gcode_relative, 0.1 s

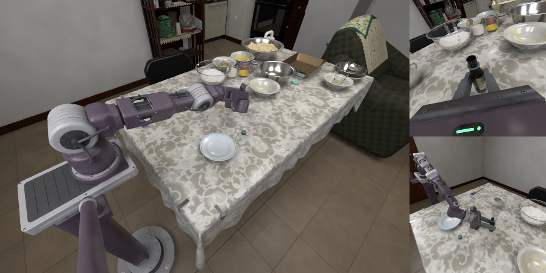R 798 132 824, 56 68 -48, 77 -64 0, 32. Camera 161 -398 1387, 43 53 -73, 77 -63 0

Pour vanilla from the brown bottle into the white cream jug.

G91 G1 X-4.4 Y7.3 Z19.0 A-0.8 B-0.2 C0.8 S26.6
